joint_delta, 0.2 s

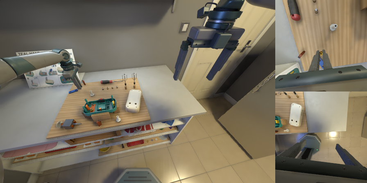R joints 126 47 -92 118 -56 100 -107, 452 -224 1194, 0 0 -100, 0 -100 0, 128. L joints 99 50 -107 71 98 -81 -61, 699 468 923, 1 0 -100, -99 -17 -1, 12. Torso joints 676. Base. Camera 139 1 1406, 73 0 -69, 0 -100 0

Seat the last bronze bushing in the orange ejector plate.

R499501500501499499500500 L547534496638500473602488 T501 B500500500
